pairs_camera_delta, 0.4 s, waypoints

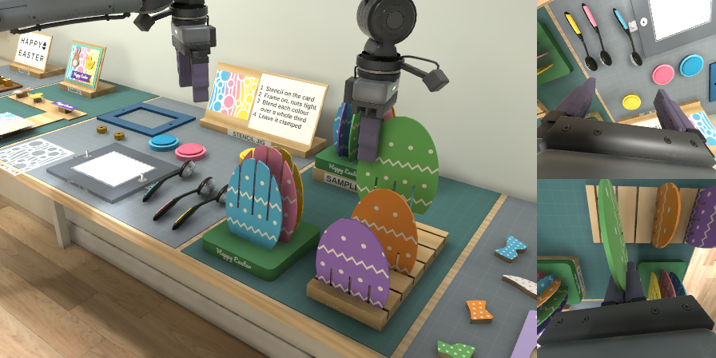R 160 -43 794, -3 90 43, -42 37 -82, 6. L -147 -178 965, -1 89 46, -39 -43 81, 94. Base. Camera 491, 1 -89 -46

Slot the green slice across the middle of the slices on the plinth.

R: position x=-63 y=-36 z=-39 rotation rx=+0.9 ry=-22.9 rz=-11.4 grip=-6 | L: position x=+0 y=+0 z=+0 rotation rx=+0.1 ry=+0.0 rz=+0.0 | base forward=+0 left=+0 turn_left=+0.0
